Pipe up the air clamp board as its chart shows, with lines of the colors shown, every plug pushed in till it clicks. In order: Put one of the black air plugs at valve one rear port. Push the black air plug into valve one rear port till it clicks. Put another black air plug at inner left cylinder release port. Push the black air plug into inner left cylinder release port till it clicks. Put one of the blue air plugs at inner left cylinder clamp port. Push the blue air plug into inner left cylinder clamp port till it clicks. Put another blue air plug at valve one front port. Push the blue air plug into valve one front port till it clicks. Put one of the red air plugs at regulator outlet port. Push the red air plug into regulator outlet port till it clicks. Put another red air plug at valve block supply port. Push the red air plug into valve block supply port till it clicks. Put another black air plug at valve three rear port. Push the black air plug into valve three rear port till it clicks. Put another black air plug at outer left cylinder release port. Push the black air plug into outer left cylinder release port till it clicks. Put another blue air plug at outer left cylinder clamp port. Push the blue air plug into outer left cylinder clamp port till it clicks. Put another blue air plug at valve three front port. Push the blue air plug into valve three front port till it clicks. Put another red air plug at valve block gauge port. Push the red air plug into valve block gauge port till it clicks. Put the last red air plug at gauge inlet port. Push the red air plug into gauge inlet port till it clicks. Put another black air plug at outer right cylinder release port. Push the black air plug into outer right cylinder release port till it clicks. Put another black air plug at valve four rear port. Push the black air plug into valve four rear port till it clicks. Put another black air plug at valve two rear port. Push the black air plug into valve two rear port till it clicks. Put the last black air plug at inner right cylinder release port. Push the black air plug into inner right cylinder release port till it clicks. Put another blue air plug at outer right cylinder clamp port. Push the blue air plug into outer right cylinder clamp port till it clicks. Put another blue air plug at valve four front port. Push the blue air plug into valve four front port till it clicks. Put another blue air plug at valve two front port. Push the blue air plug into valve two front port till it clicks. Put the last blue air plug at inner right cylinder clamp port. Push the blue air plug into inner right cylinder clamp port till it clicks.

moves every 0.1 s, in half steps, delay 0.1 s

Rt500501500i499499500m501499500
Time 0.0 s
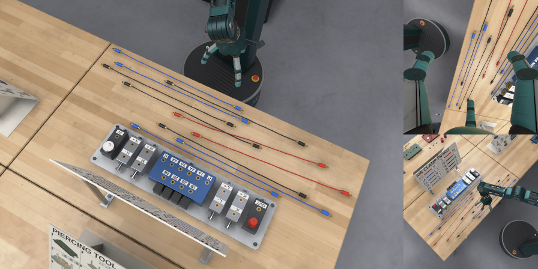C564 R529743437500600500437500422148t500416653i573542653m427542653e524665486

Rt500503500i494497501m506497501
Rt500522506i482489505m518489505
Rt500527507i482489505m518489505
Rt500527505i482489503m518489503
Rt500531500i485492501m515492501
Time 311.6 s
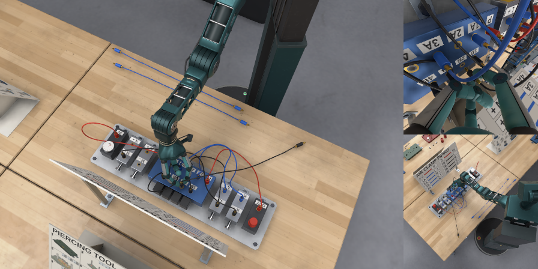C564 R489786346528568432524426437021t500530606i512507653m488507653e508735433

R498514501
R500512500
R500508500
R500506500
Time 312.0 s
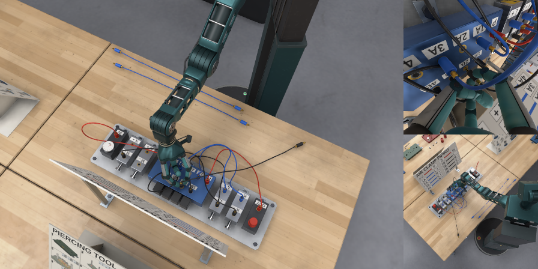C564 R489788346529567431523426437021t500529606i512507653m488507653e508735433

hold
hold
R500500500
R502494501
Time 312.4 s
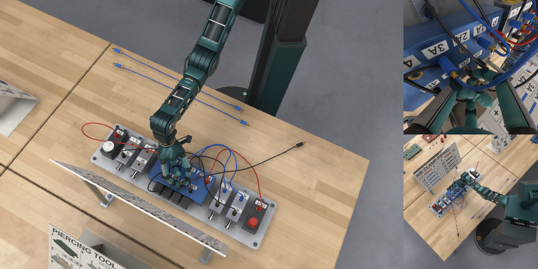C564 R489788346529567431523426437021t500530606i512507653m488507653e508735433

R502488501
R500486500
R500490500
hold
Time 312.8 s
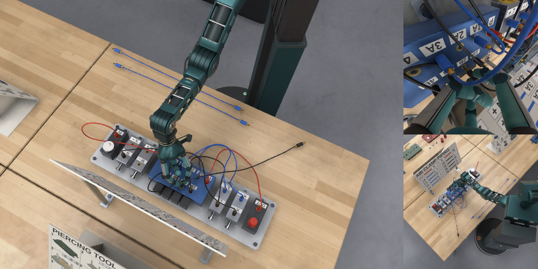C564 R489786346529567432523426437021t500529606i512507653m488507653e508735433

hold
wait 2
R498500499
R498502499
R498506499
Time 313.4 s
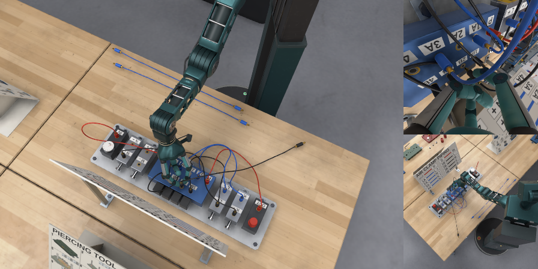C564 R489786346529567431524426437021t500530606i512507653m488507653e507735433

R500510500
R500512500
R500512500
hold
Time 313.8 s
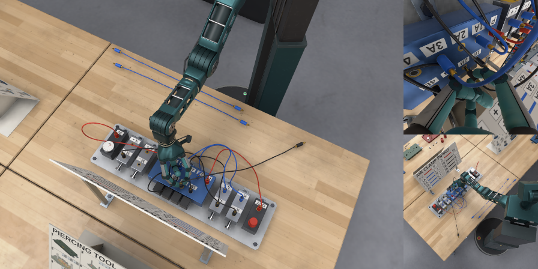C564 R489788346529567432523426437021t500530606i512507653m488507653e507734433

hold
hold
R499506502
R499510502
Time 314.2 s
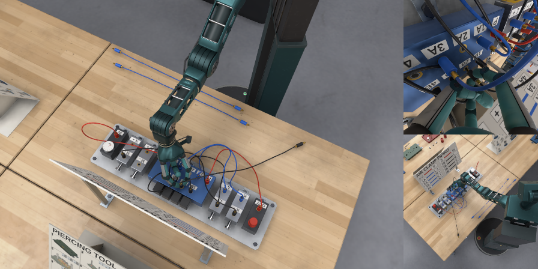C564 R489789346529567431523426437021t500530606i512507653m488507653e507734433

R499512502
R500512500
hold
hold
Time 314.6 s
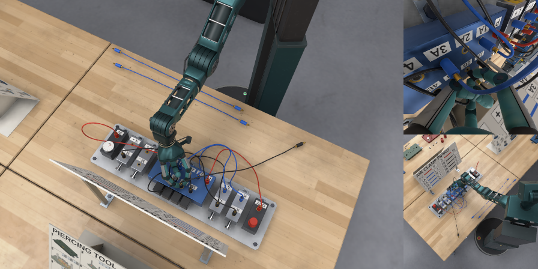C564 R489790346529567431523425438021t500530606i512507653m488507653e507734433

hold
hold
Ri504502500m496502499
Rt500500498i507504500m493504499
Ri509505500m493504499
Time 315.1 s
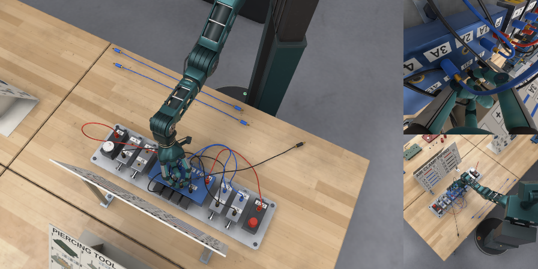C564 R489790346529567431523426437026t500529605i515509653m486508652e507734433

Ri506503500m493504500
Ri501500500m498501501
Rt500500501i497499500m501499501
hold
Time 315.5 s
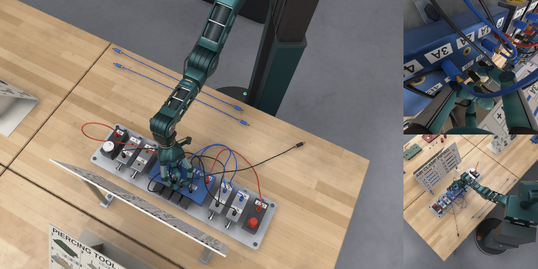C564 R489791346529567432523426437032t500529604i519511653m481511652e507734433

Rt500500501
Rt500500502m501499500
hold
Rt500500501
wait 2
R501490498503502503500
R501482498507504506500
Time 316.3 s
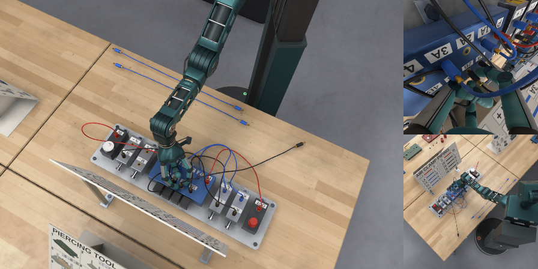C564 R489791346528567432523426437030t500530607i517510653m483510652e508734433

R503476497509502506500
R503478497511502507500
R501484496
hold
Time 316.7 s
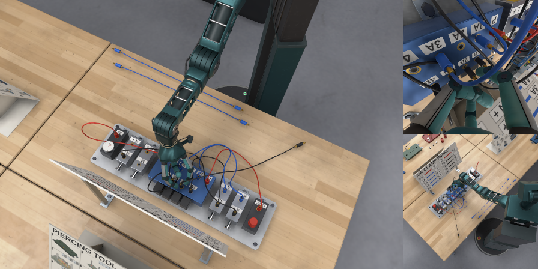C564 R489786346523573436526431432030t500530607i517510652m483510652e509732430

hold
hold
Ri492496501m508495501
Ri489494498m510494498
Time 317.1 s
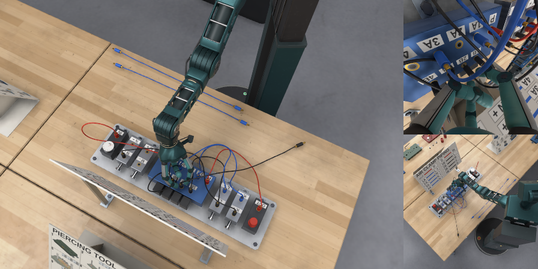C564 R489786346523573436526432432027t500530607i516509653m484509653e509732430

Ri488493496m512493496
Ri490494495m509495496
Ri485492491m513492493
hold
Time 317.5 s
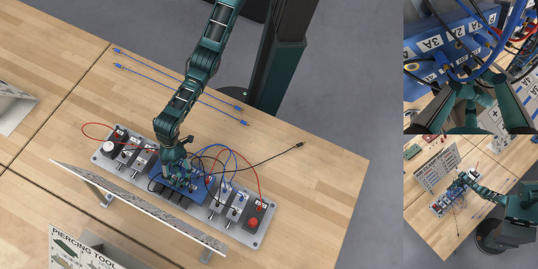C564 R489786346523573436526432432017t500530607i509505652m491505652e509732430

Rt500500498m513492493
hold
Rt500499498m513493492
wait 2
R502502501
R504502501
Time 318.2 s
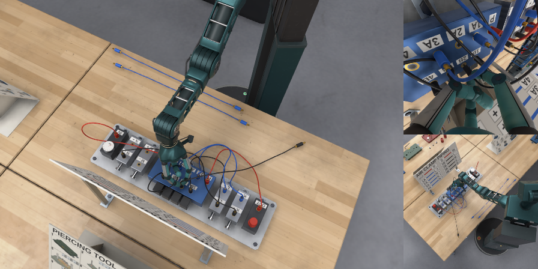C564 R489786346523573436526432432016t500529604i509505652m491505652e509732430

R504506501
R502510501
R502516501
R502522501
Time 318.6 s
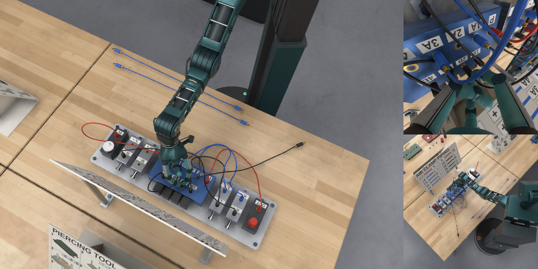C564 R490786345523573435526431432016t500528604i509505652m491505652e509732430

R500524500
R499526502
R501526502504500499500
R501524502
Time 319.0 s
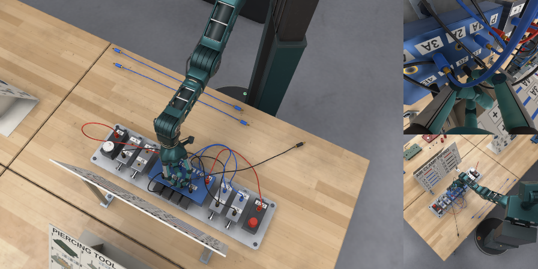C564 R490788346523572435526431433016t500529604i509505652m491505652e509732430

hold
Rt500501501
Rt500501502
R500512500
R500504500
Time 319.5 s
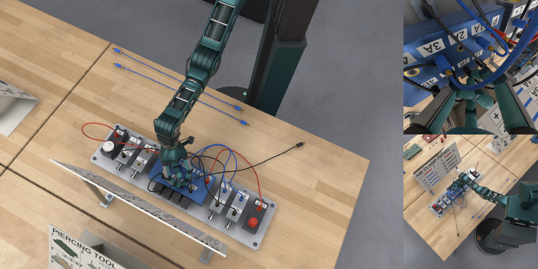C564 R490788346524572435526431432017t500530606i509505652m491505651e509732430

R500498500
R500494500
R500494500
hold
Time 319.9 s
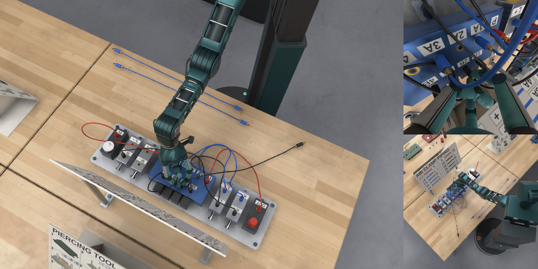C564 R490788346524573436526432431017t500530606i509505652m491505652e509732430

hold
hold
R500494500
R500492500
R500492500
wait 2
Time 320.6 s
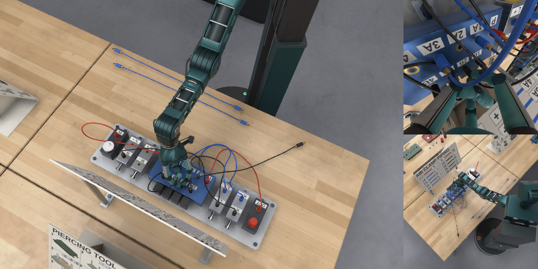C564 R490787346524573436526432431017t500530606i509505652m491505652e509732430

Rt500499498i500500498m499500498
Ri508504499m492504499
hold
Ri508504499m492505500
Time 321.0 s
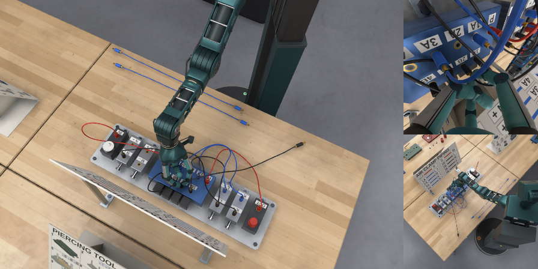C564 R490786345524573436526432432024t500529604i514508651m486508651e509732430

Ri505503501m495503501
Rt500501502i502501502m499501502
hold
hold
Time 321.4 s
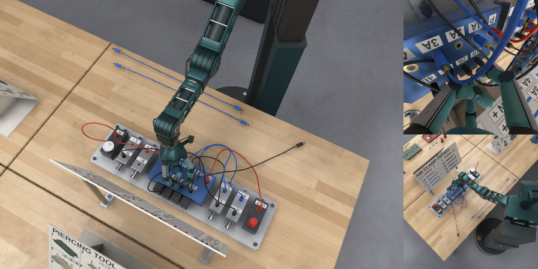C564 R490786345524573436526432432031t500529606i518510652m482510652e509732430

Rt500500501
hold
hold
hold
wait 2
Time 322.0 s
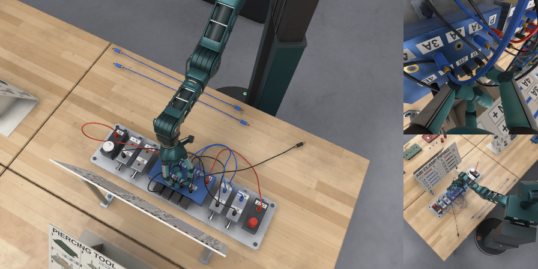C564 R490786346524573436526432432030t500529607i517510652m483510653e509732430

R500502500
hold
R499502502
hold
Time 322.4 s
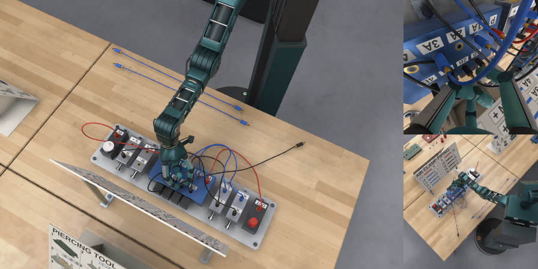C564 R490787345524573436526432432030t500530607i517510652m483510653e509732430

hold
hold
hold
R498488508
R496474515
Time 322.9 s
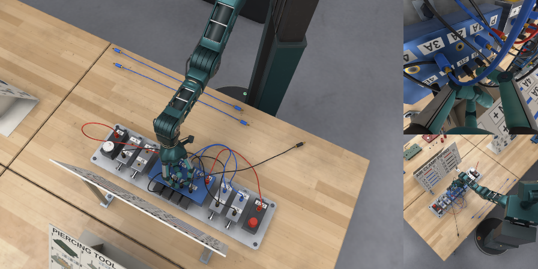C564 R489786346524573436526432431030t500529607i517510652m483510653e509733431

R494458523
R496444522499502496500
R512428503499508487500
R532418480499516479500
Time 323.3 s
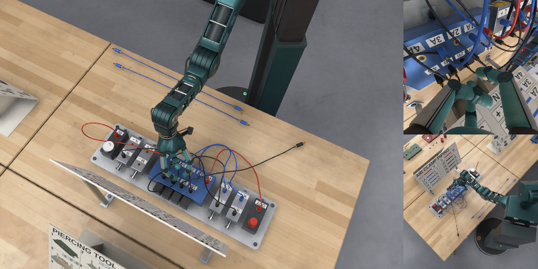C564 R489774350524572435521431431030t500529607i517510652m483510653e508734432

R562430457504522470500
R584452442510528465500
R602472445518532464500
R612484456527534464500
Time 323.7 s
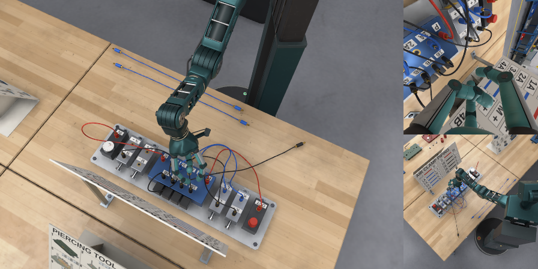C564 R506763339528570435490434425030t500530607i517510652m483510653e512725424

R618494472532534465500
R618500487538534467500
R617506503541532470500
R618508516543532472500
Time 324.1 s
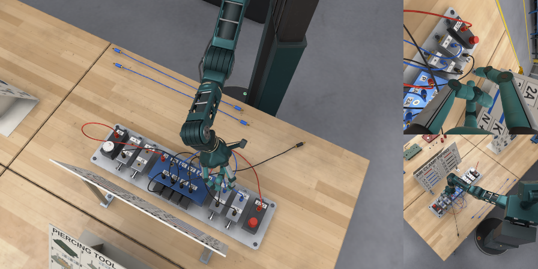C564 R531763336531580448457462418030t500529607i517510652m483510653e521715416

R614514529546530475500
R609518540548526478500
R604524551547524480500
R600528558547522480500
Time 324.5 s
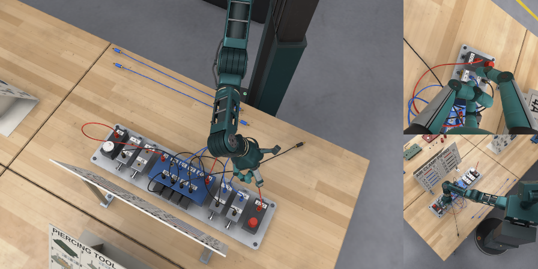C564 R556767345536589470437499422030t500530607i517510652m483510653e531713414

R594532565547518480500
R591530568546516482500
R585532575548514484500
R582530580546512484500
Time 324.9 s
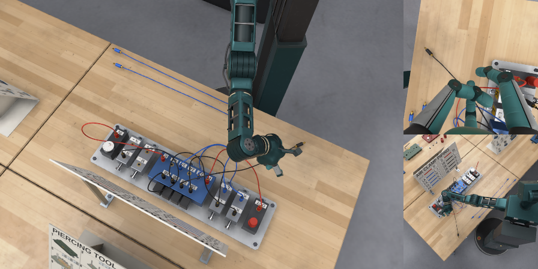C564 R576774360545589497430533436030t500529607i517510652m483510653e538720416

R576528585546510484500
R573528590544508485500
R563522588541506486500
R554520581537502487500
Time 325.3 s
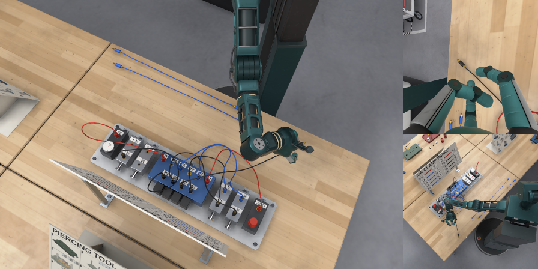C564 R591779379554581521431558456030t500530607i517510652m483510653e544733424

R540514559526502488500
R525508538517502492500
R510502517
hold
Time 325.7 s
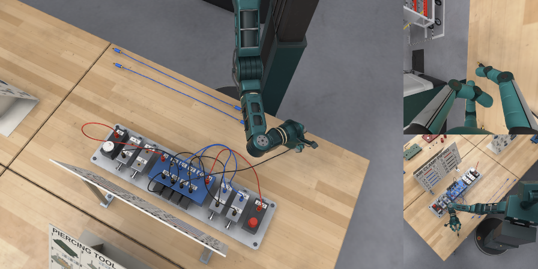C564 R598781389559575531434567465030t500529607i517510652m483510653e545739429

hold
R500500500
R500502500
R500510500e501508498
R500524500e501524498
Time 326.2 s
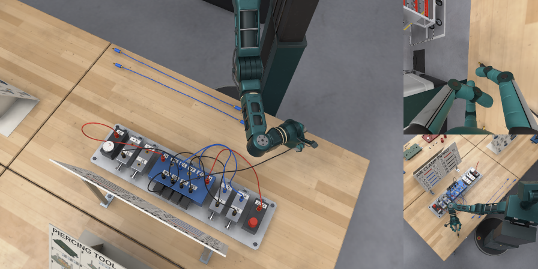C564 R598782389559574531434567465030t500529607i517510652m483510653e546739429

R500540500502500501500e501534498
R500552500e501538496
R500550500e501540498
R500542500e500542500
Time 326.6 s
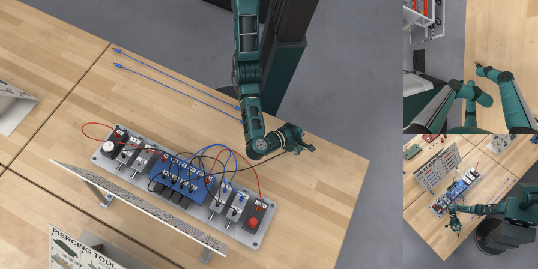C564 R598791389559574532434567465030t500530607i517510652m483510653e546747428

R500536500e499544502
R500528500e499546504
hold
hold
